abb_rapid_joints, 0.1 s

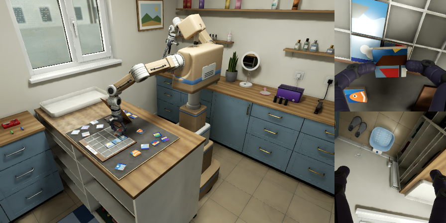R joints 130 17 -97 89 -84 25 51, 439 -134 1247, 27 11 -96, -39 92 0, 126, tips 0 -74 146, 0 74 147. L joints 55 97 -94 74 -52 15 -95, 140 694 897, 0 -1 -100, 97 24 0, 42, tips 0 30 131, 0 -29 131. Torso joints 595. Base. Camera -882 1332 1675, 59 -66 -47, -75 -67 0
T_ROB_R: MoveAbsJ [130.0,17.4,-96.9,89.1,-84.1,24.7,50.9], vmax, fine, tool0;
T_ROB_R: g_MoveTo 126.1;
T_ROB_R: Set_thumb [0.0,-74.4,146.1];
T_ROB_R: Set_index [0.0,73.6,146.7];
T_ROB_L: MoveAbsJ [54.9,97.5,-94.4,74.2,-52.4,14.6,-94.8], vmax, fine, tool0;
T_ROB_L: g_MoveTo 42.4;
T_ROB_L: Set_thumb [0.0,30.0,130.9];
T_ROB_L: Set_index [0.0,-29.0,130.7];
Set_torso [595.5];
Set_base [0.0,0.0,0.0];

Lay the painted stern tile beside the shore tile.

T_ROB_L: MoveAbsJ [52.2,88.9,-92.4,53.2,-54.9,22.2,-115.7], vmax, fine, tool0;
T_ROB_L: g_MoveTo 27.6;
T_ROB_L: Set_thumb [0.0,12.2,121.2];
T_ROB_L: Set_index [0.0,-2.8,116.8];
